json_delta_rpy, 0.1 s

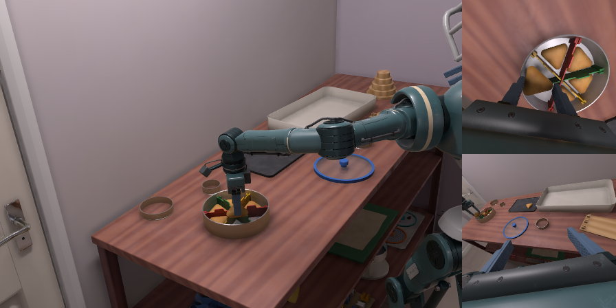R 444 -132 269, 32 83 -45, 91 -40 -9, 110. L 92 721 90, 0 1 -100, 100 -8 0, 56. Base. Camera -1124 879 864, 89 -11 -44, -16 -98 -7

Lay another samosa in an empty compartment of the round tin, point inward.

{"left": {"position": {"x": 0.0, "y": 0.1, "z": -3.6}}}
